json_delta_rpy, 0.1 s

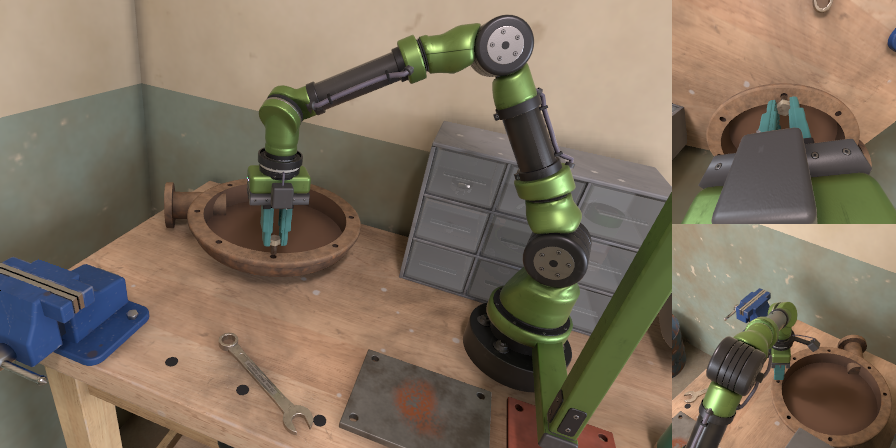R 439 59 131, 0 0 -100, 82 57 0, 18. Camera 176 658 542, 22 -84 -50, -94 -33 13

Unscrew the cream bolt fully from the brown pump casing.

{"arm": {"position": {"x": 0.0, "y": -0.1, "z": 0.0}, "rotation": {"roll": 0.2, "pitch": 0.0, "yaw": 2.5}, "grip": 0.00}}
